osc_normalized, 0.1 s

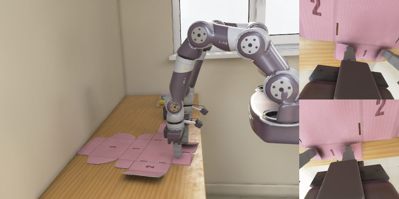R 419 -69 29, 1 17 -99, -1 -99 -17, 0. L 422 78 28, -1 -17 -99, -1 -98 17, 0. Base. Camera 186 1190 554, 28 -93 -25, -96 -28 -6

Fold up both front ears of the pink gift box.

[-0.003, -0.093, 0.077, -0.060, -0.001, 0.000, 1.00, -0.003, 0.093, 0.075, 0.061, 0.004, -0.001, 1.00, 0.000, 0.000, 0.000]
